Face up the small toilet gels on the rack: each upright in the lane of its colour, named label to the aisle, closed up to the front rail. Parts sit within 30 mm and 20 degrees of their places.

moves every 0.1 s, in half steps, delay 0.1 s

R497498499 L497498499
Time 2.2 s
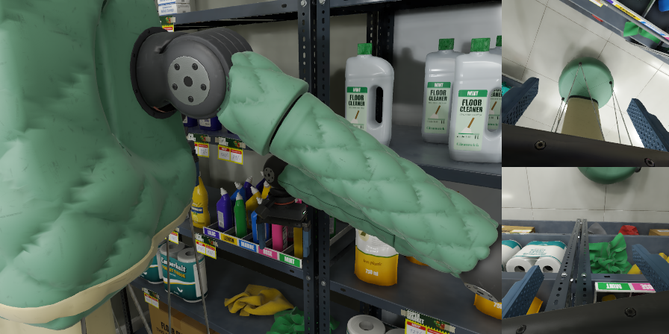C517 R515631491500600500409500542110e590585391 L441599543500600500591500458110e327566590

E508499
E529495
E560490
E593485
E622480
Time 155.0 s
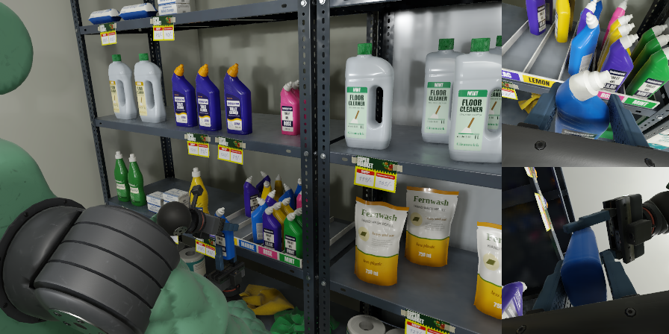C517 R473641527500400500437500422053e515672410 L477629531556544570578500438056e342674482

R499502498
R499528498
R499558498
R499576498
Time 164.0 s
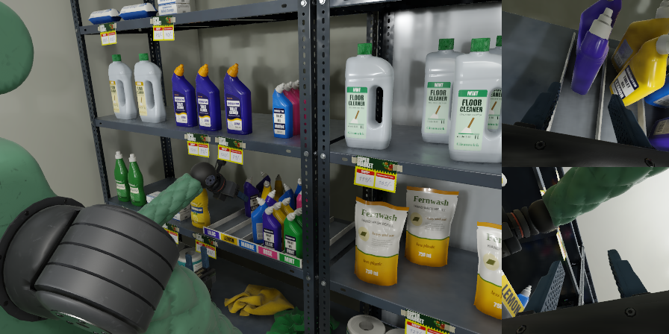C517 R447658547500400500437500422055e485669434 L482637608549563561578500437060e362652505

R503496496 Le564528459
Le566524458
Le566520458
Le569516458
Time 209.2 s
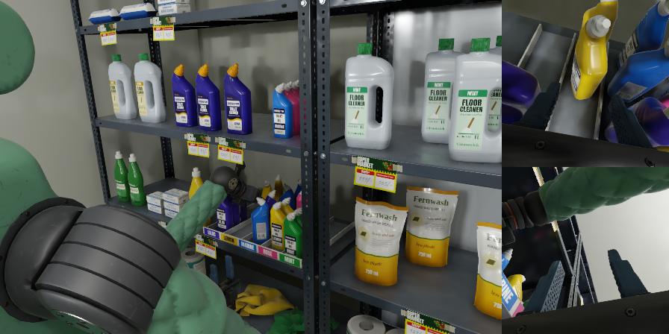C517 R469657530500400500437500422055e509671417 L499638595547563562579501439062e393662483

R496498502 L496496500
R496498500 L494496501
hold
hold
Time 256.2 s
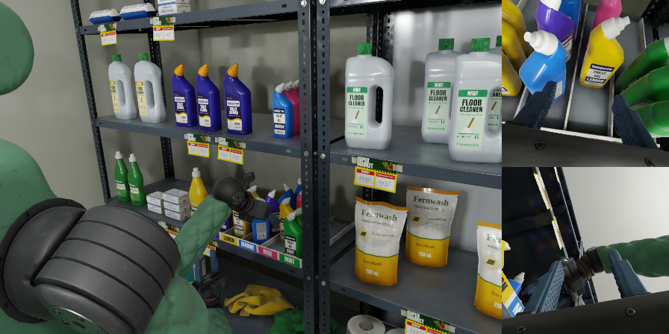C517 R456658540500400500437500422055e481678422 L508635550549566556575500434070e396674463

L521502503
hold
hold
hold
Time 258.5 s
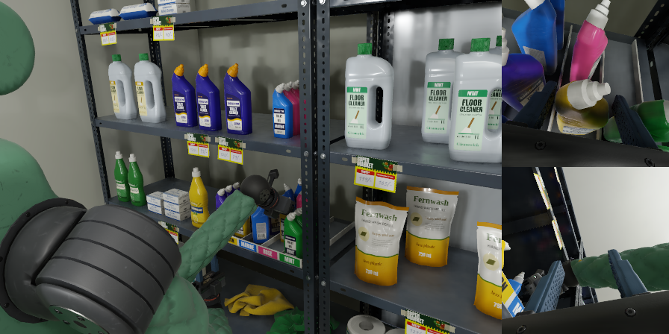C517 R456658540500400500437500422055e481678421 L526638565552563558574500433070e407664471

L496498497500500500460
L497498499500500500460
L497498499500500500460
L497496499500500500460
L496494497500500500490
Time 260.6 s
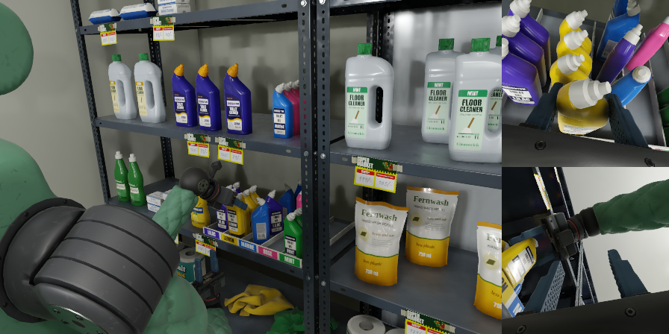C517 R456658541500400500437500422055e481678421 L483629569553561559575499434055e380675472

hold
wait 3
L501496497
L503496496
hold
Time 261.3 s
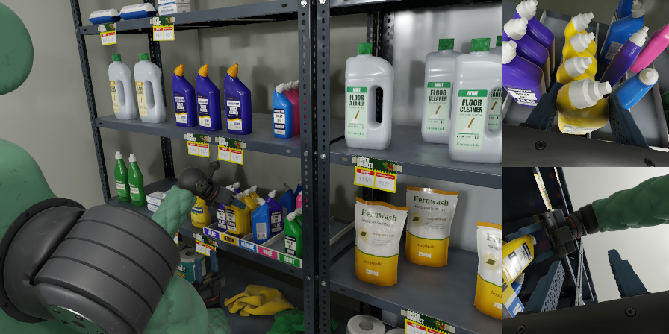C517 R455658541500400500437500422055e481678421 L481629571553560560575500434055e379675473

hold
hold
L494510505
L490524512
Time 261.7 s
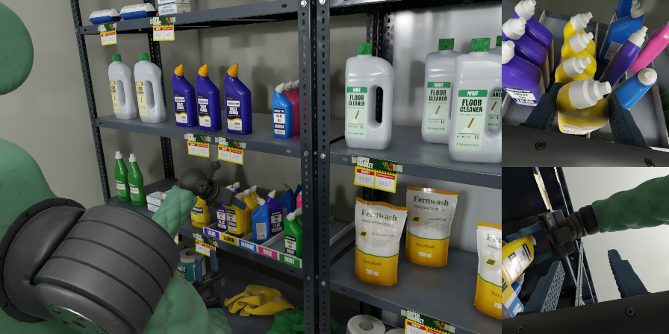C517 R455658541500400500437500422055e481678421 L482629571553560560575500434055e380675472

L492534511496502502500
L496536506496500504500
L501524502497500504500
L501510497498500501514
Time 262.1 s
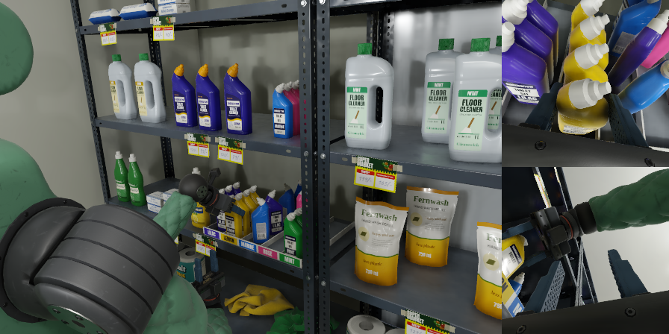C517 R455658541500400500437500422055e481678421 L480637573552563558575500433055e377676472

L501502497
hold
L501500497
hold
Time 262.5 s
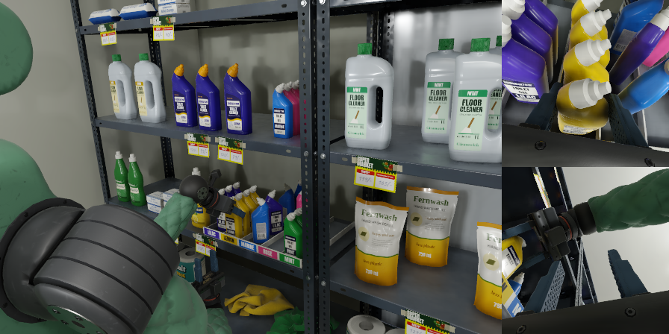C517 R455658540500400500437500422055e481678421 L480638573552563558575500433055e377676471

hold
hold
hold
hold
R515496486e513496500 L485492483501494502500
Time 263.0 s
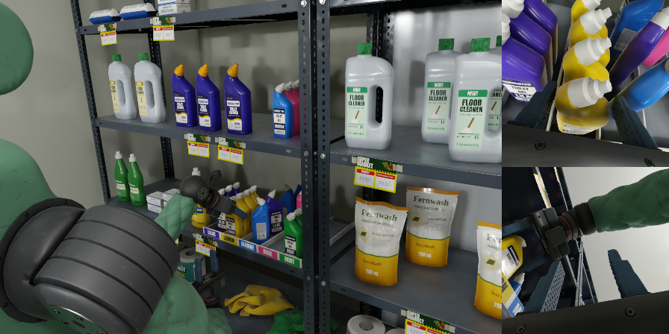C517 R455658541500400500437500422055e481678421 L481638573552563558575499433069e377676471

R531496473 L470488468499486503500
R552498456 L468486454499482503500
R564498445500500500500 L481486449498482501503
R571498441 L508492445496482502500
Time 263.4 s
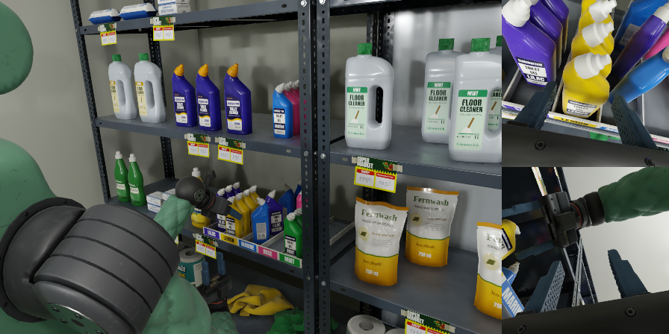C517 R463657534500400500437500422055e487680416 L475636566545564562581500441069e377679467

R569498442 L535494444496484502500
R559498452 L558500450497490504500
R539498467 L568504461497494504500
R519498484 L565506474498496501500
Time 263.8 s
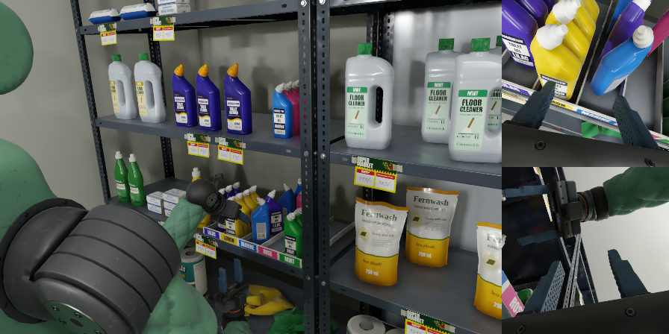C517 R476658524500400500437500422055e498682403 L482636557539566565586500449072e384680460

R504498494 L554504484
L527502495
L507496496500500500500
L497496499
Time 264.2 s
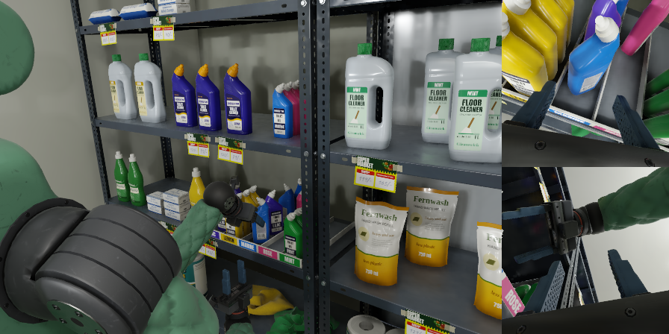C517 R478658522500400500437500422055e499682401 L493638553537567565587500450072e392678458

hold
hold
hold
R497498499 L496498500
hold
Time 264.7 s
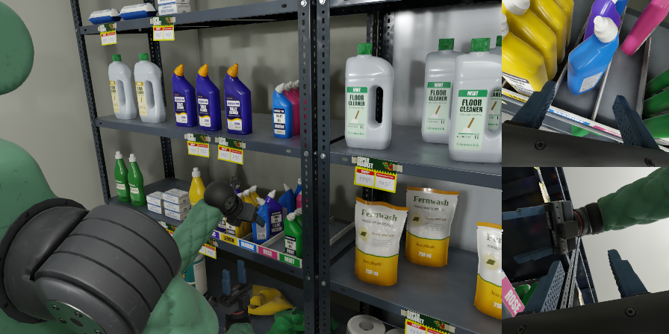C517 R479658522500400500437500422055e499682401 L493637553537567565587500450072e393677459

L496498500
hold
R498498501
hold
R497496499 L502496508
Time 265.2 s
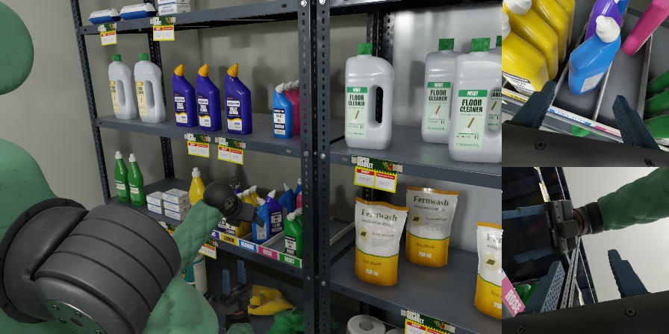C517 R478658522500400500437500422055e499682401 L493638553537567565587500450072e392678459

L511498526503500496500
L522498543506500495500
L531500556511500495500
L534500559511500495500
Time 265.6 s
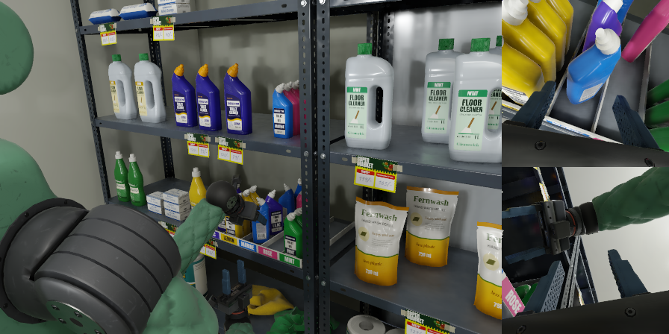C517 R478658522500400500437500422055e499682401 L496638558538565566587500450072e393676461

L529502553509500495500e508480534
L519500537506500495500
hold
L498496501
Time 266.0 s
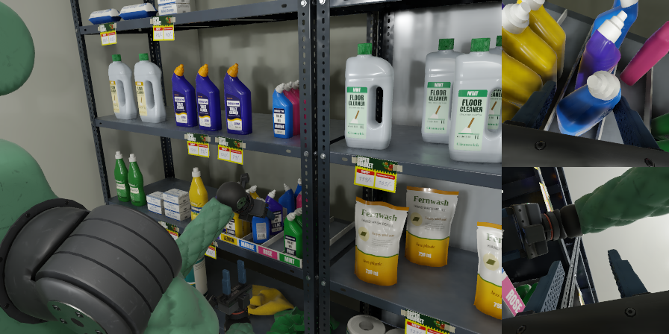C517 R478658522500400500437500422055e499683401 L502639570540559570587500450072e395673466

hold
L497496499500500500460
L498498501500500500460
L497498499500500500460
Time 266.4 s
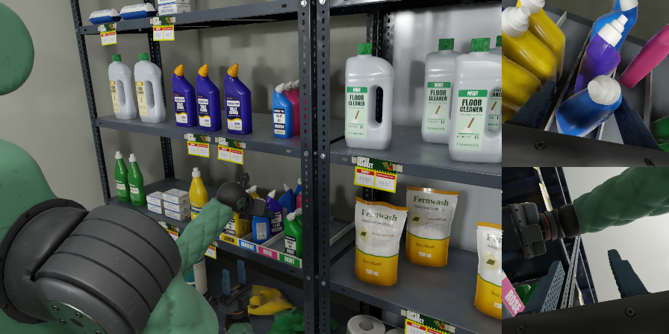C517 R478658522500400500437500422055e499683401 L502639570540559570587500450072e395673466

L497496499500500500460
L497496499500500500490
L497496499500500500490
R497498499500512500500 L494488492500500500490
R497498499500532500500e483502506 L489474483
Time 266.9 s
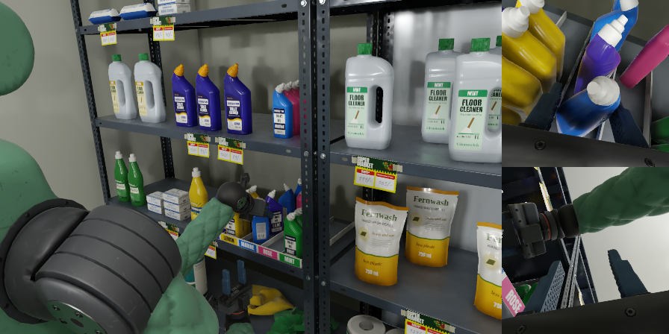C517 R478658522500400500437500422055e499683401 L503639570540559570587500450056e395673467

R497496499500560500500 L481460467
R497494499500586500500 L471450447
R496496497500600500500 L462454430
R496498497500606500500 L456464417
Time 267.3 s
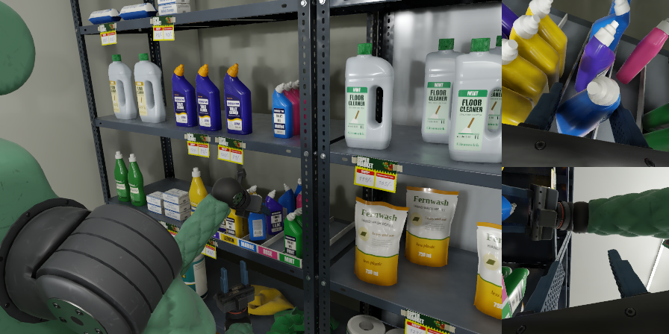C517 R479658523500400500416500445055e493685400 L500634565540559570587500450056e395674465

R497498499500606500500 L454480409
R497498499498606501500e433512505 L450492402
R499498498498604501500 L452500405
R500496500500604500500 L457506412e463530454
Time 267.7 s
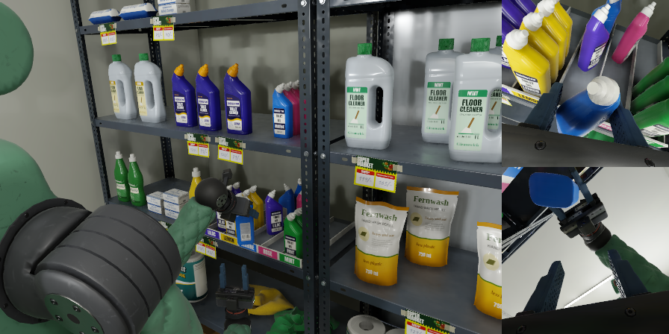C517 R478658522500400500405500530055e478689398 L489628545540559570587500450056e390680455

R497498499500608500500 L462508425
R497498499500608500500 L471508443
R497498499501596502500 L482506464
R500498500501572502500e460496518 L492502484
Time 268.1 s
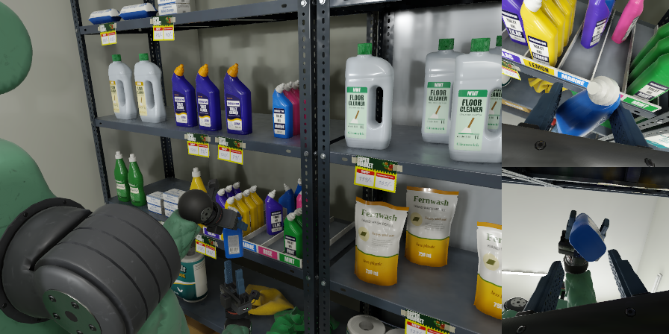C517 R478658522500400500445500584055e462691399 L482629530540559570587500450056e383686445

R500498500500544500500e492498511
R501498497500520500500
hold
R499496498500500500500
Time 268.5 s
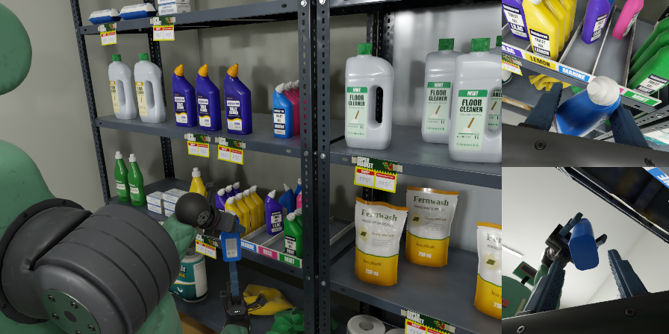C517 R478658522500400500489500599055e457691400 L481630527540559570587500450056e382687444

R497496499
hold
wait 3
R500458496500502500500 L501496497
R499422494
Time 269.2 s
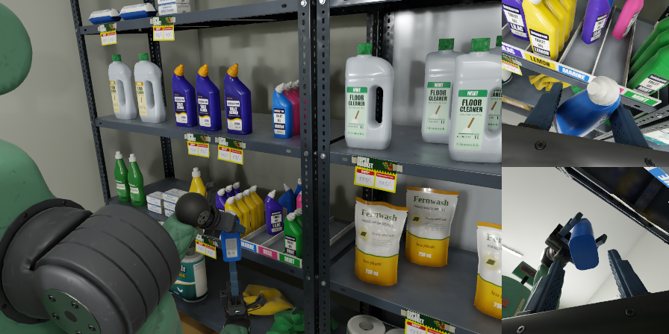C517 R478658522500400500489500599055e457691400 L481630527540559570587500450056e382687444

R497414495500502500500 L498496496
R498430496500502500500
R499458498
R499482498
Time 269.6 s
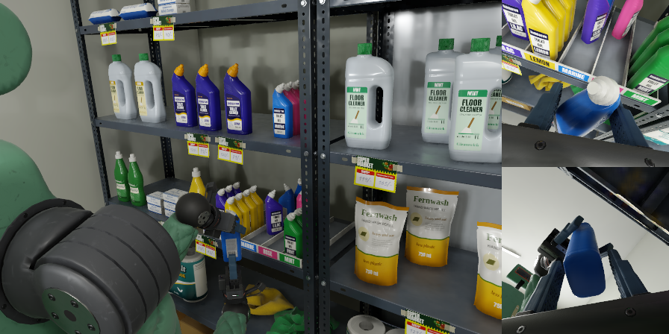C517 R478642522500400500491500600055e455691397 L481630527540559570587500450056e383687444

R499496498
R499498498500500500460
R499498498500502500460
R499496498500500500460
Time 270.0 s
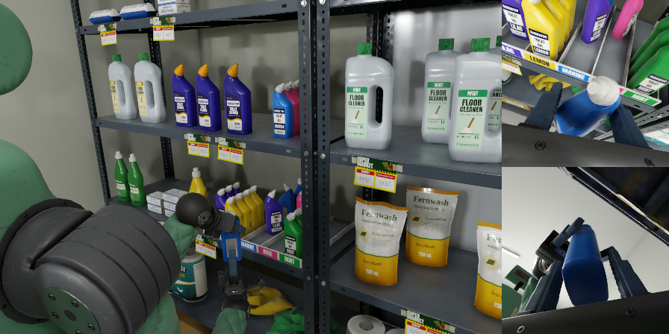C517 R478641522500400500491500600055e455691397 L481630527540559570587500450056e383687444

R499496498502500499460
R499496498502500499490
R497496499500500500490
R499496498500500500490 L497498499500500500522
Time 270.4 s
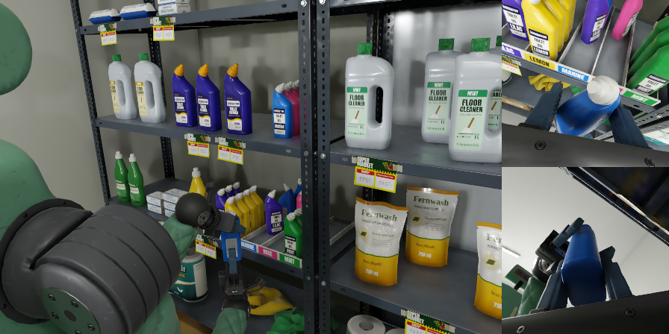C517 R478641522500400500491500600036e455691398 L481630527540559570587500450055e382687444

hold
R499496498
hold
hold
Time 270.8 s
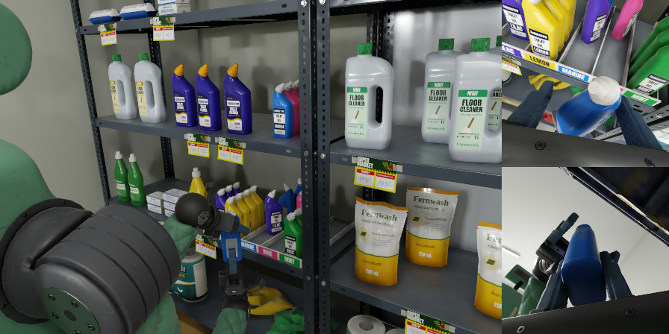C517 R478641522500400500492500600036e455691398 L481630527540559570587500450077e382687444

hold
R498496496500496500500e514498506 L499496498
R499496498500478500500 L501496497504502498500
R499496498500454500500 L501494497507506496500
R497496499500428500500 L501494497508510494500
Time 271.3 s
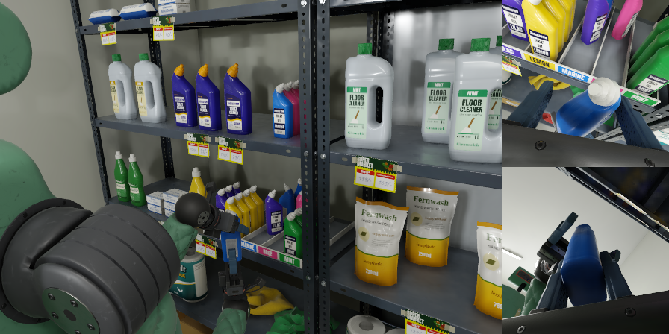C517 R478641522500400500485500599036e457691397 L481630527541558570586500450077e382687444

R497496499500406500500 L500492496512514492500
R499494498501396497500 L502494495513514491500
R499494498501392497500 L500492496513514491500
R499496498500394500500e592480509 L501492497512512492500
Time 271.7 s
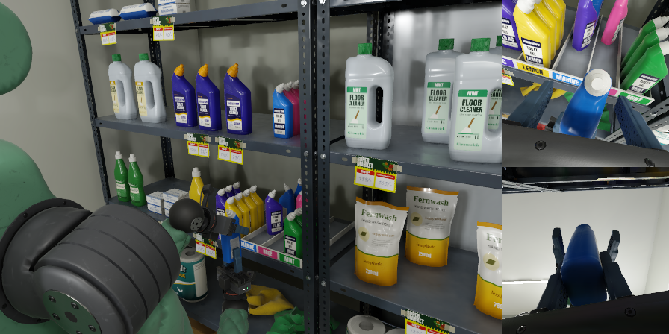C517 R478641522500400500429500570036e472691396 L482630526550550571582500442077e375689444

R497496499500394500500 L501494497508508494500
R497496499501394497500
R499494498501392497500
R498494496500394500500
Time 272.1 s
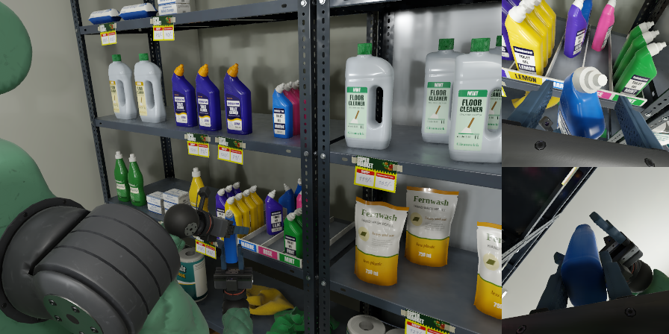C517 R478641522500400500400500498036e491687397 L482629526556544570578500437077e370690444

R497496499500398500500
R497496499502416499500
R497494499502440499500e541476519
R497494499500466500500
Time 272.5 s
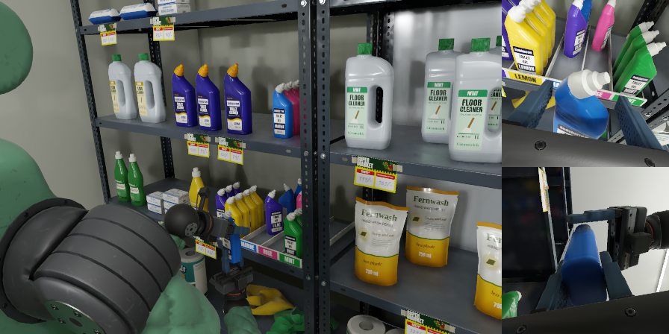C517 R478641522500400500426500433036e504681399 L482629526556544570578500437077e370690444

hold
R496496497
L496496497500500500460
L496498497500500500460
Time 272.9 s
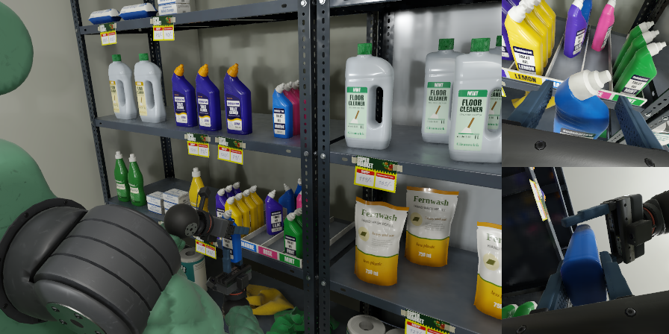C517 R478641522501400500437500422036e508679400 L482629526556544570578500437077e370690444

L497498499500500500460
hold
L497496499500500500460
L497496499500500500490
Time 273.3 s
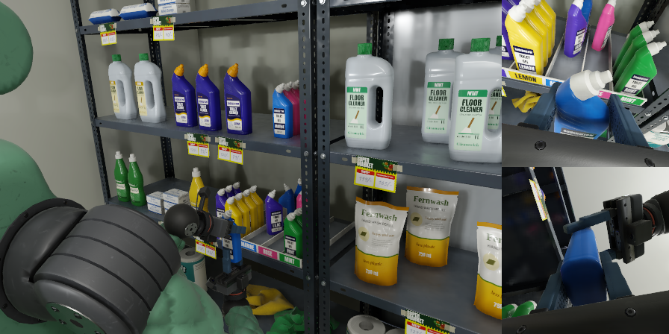C517 R478641522501400500437500422036e508680400 L482629526556544570578500437056e370690444

R497496499499500498519 L497496499500500500490
L497496499500500500490
hold
L497496499502500499490
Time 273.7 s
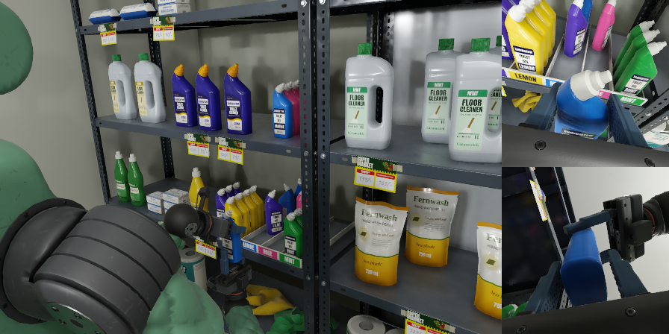C517 R478641522500400500437500422055e508679400 L482629526556544570578500437055e370690444

R497502499 L497496499502500499490
R497528499 L496496497500500500490
R497556499
R497574499
